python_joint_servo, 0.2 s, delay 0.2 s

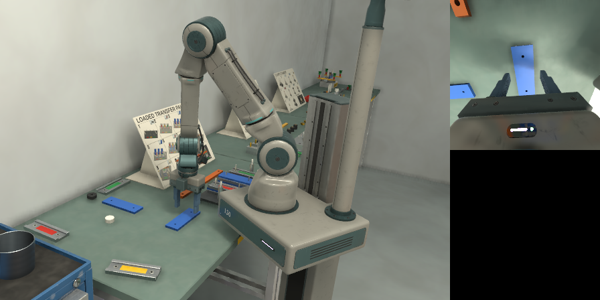R joints 37 32 -21 145 63 12 31, 218 -246 46, -1 0 -100, -51 86 0, 64. Torso joints 604. Base. Camera 806 856 691, -52 -79 -33, -85 53 7
arm.servo_j([0.654, 0.554, -0.368, 2.527, 1.107, 0.207, 0.541])
arm.gripper.move(0.064)
torso.move(0.604)
base.move(0.000, 0.000, 0.000)

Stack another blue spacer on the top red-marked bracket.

arm.servo_j([0.848, 0.606, -0.164, 2.513, 1.244, 0.093, 0.383])
base.move(0.000, 0.000, 0.001)
